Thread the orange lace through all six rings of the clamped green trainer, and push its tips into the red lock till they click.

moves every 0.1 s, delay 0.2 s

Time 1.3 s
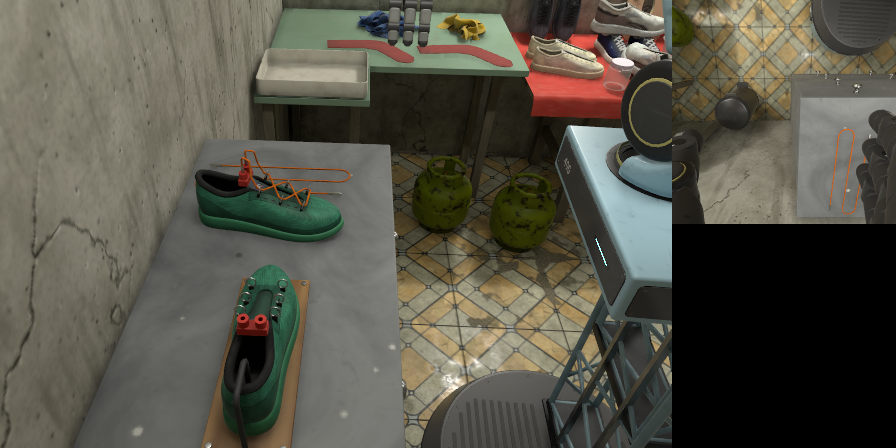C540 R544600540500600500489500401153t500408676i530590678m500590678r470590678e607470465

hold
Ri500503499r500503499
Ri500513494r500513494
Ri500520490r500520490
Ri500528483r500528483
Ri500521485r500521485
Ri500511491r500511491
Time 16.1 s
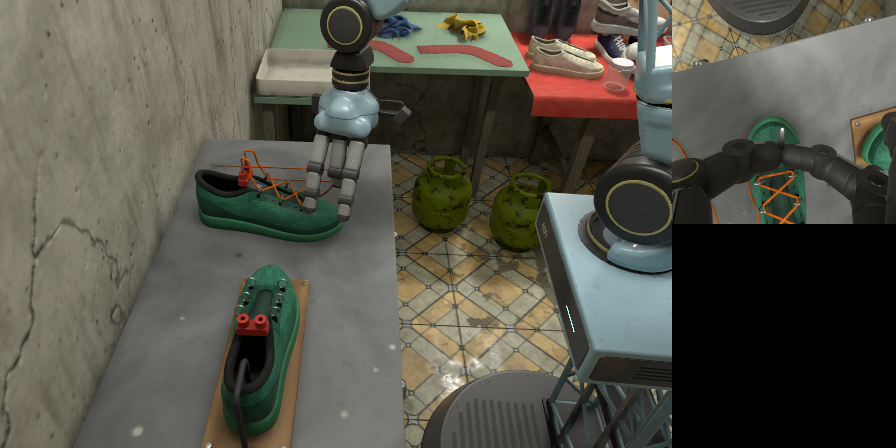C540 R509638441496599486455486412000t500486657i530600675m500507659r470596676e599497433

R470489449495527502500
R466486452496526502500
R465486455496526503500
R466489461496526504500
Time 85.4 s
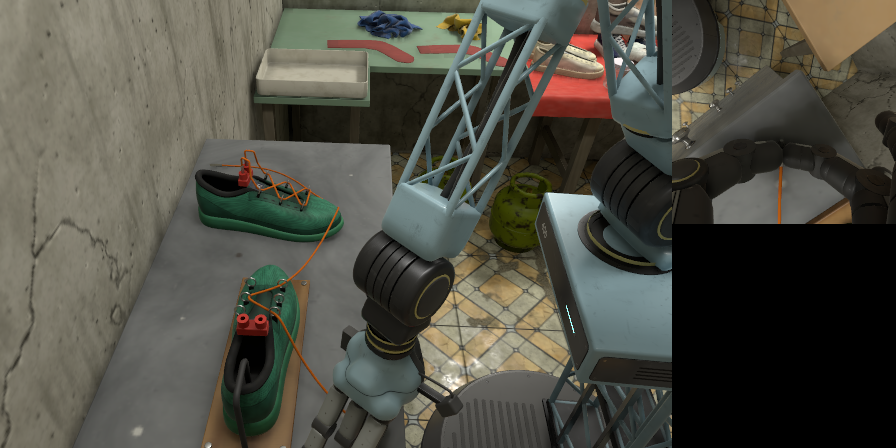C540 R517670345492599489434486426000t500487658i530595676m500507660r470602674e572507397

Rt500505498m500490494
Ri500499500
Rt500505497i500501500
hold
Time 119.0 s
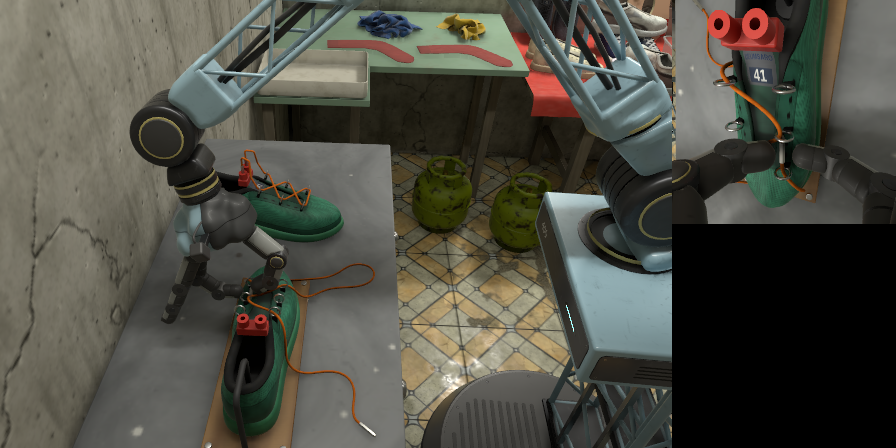C540 R472651392530594485405530501015t500480658i530621660m500518660r470622659e547522417

R500502507r500504496
Ri500503497r500503497
Rr500505496
hold
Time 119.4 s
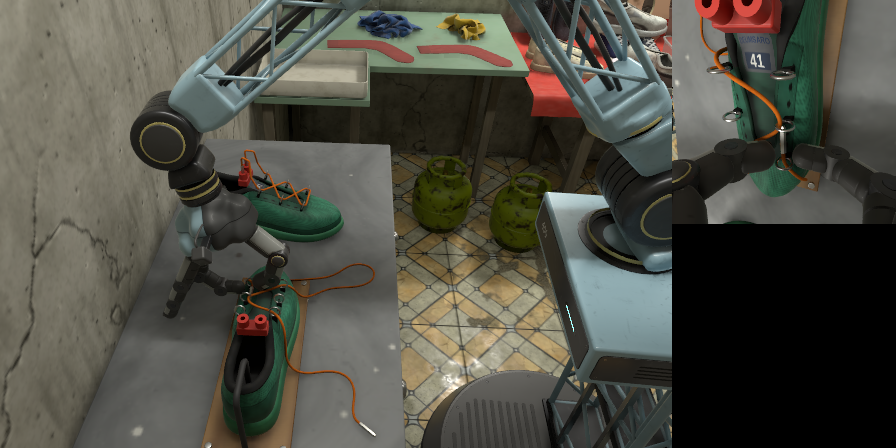C540 R472652395530595489405530502015t500480658i530625657m500518660r470621660e547522416

Rr500503497
hold
hold
hold
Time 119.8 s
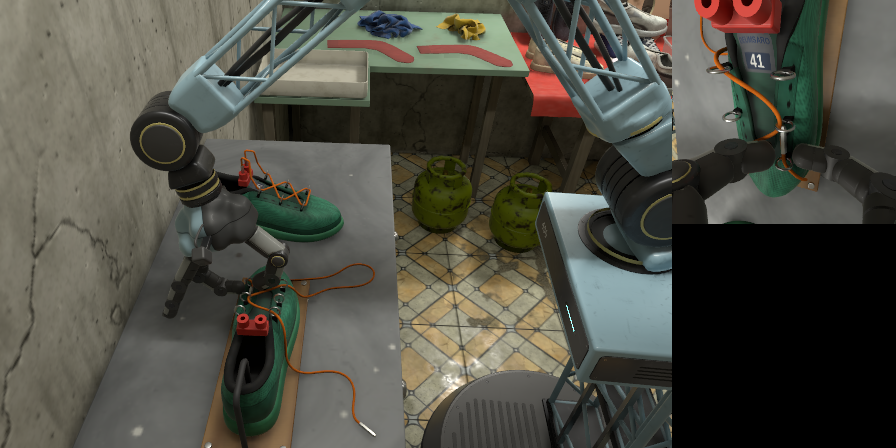C540 R472652394530595489405530502015t500480658i530625657m500518660r470625657e547522416

hold
hold
hold
hold
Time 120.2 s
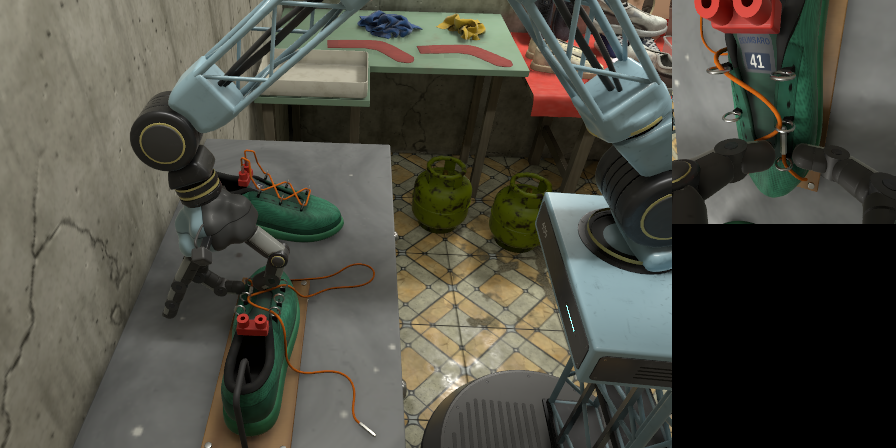C540 R472652394530595489405530502015t500480658i530625657m500518660r470625657e547522416

Rt500502500m500498500
Rt500505500m500495500
Rm500495500
Rt500504500m500495500
Rt500504500m500495500
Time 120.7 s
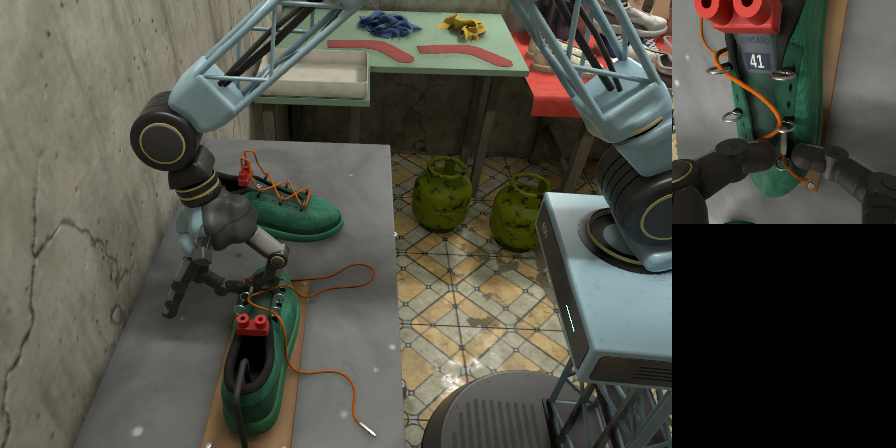C540 R472652394530595489405530502009t500483658i530625657m500515660r470625657e547522416

Rm500495500
Rt500504500m500495500
Rt500504500
Rt500501500m500499500
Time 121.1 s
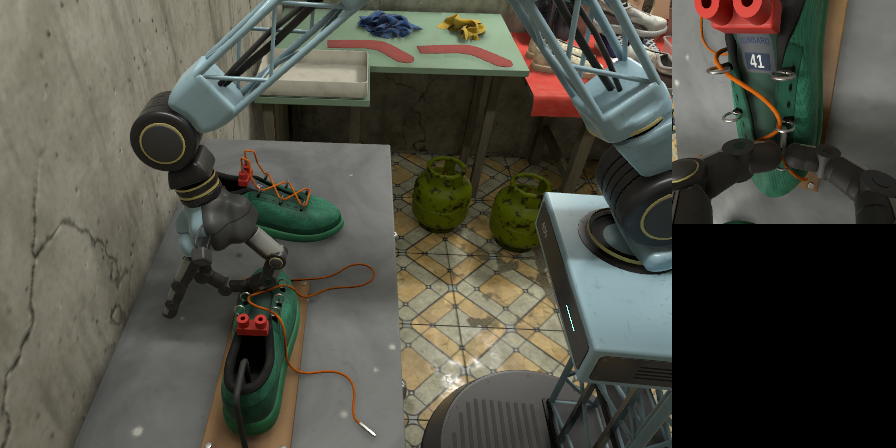C540 R472652394530595489405530502000t500487658i530625657m500509660r470625657e547522416

Rt500502498i500497502m500493496r500497502
R500500499t500506495i500493506m500487491r500493506
R500496500t500509493i500493506m500483488r500493506
R500490501i500492506m500484489r500492506
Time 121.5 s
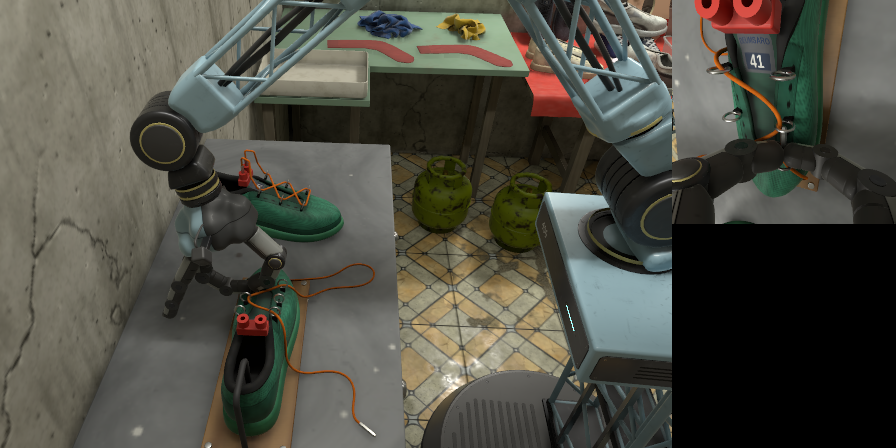C540 R472652394530595489405530502000t500488658i530623658m500508661r470623658e547522416

R502487503t500510494i500492506m500483489r500492506
R505487504i500492506r500492506
R507486503500500505500i500492505r500492505
R509485502501501510500i500492505r500492505
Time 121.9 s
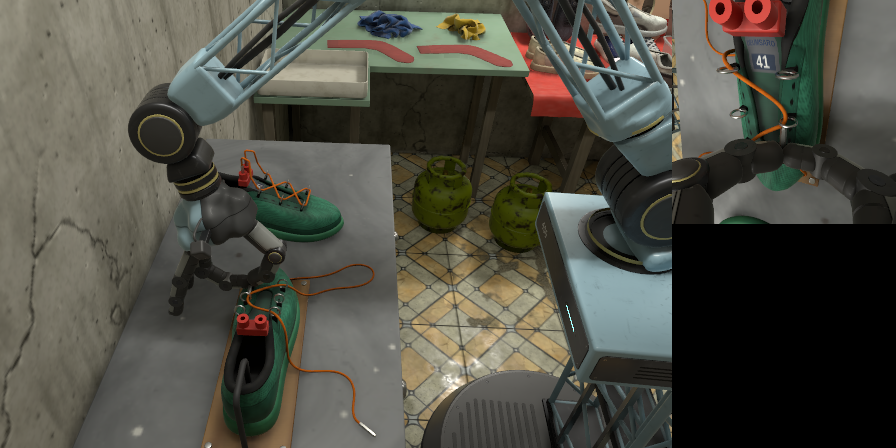C540 R473648395530595489405530502000t500488658i530613666m500508660r470613666e549520416

R511484501501501512500i500492505r500492505
R511486501501501512500i500492505r500492505
R511490501501501513500i500492504r500492504
R512493500501502514500
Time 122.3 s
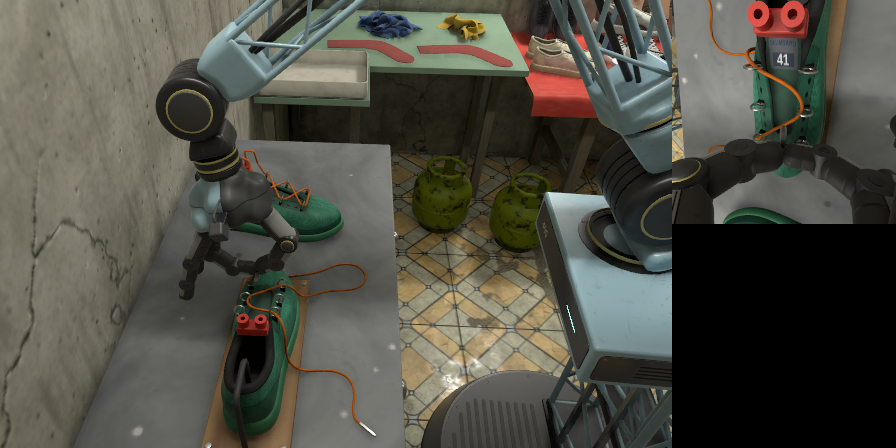C540 R477641396516598489401516503000t500488658i530604672m500508660r470604672e564510416

R513494500501502514500
R512497500502501515500i500497501r500497501
R511508499502501517500
R511519498502502519500
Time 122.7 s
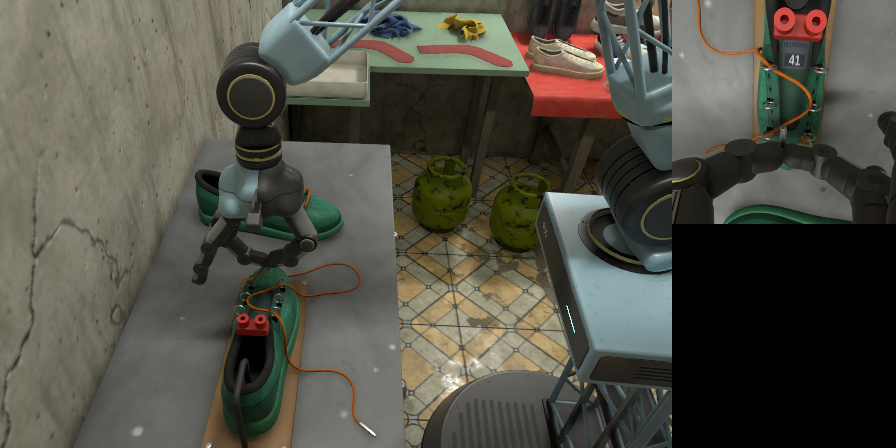C540 R481639396495599491400495505000t500488658i530597675m500508660r470597675e580502415

R507521499501502516500
R503517500500501510500
R501510500
R500504500500500501500
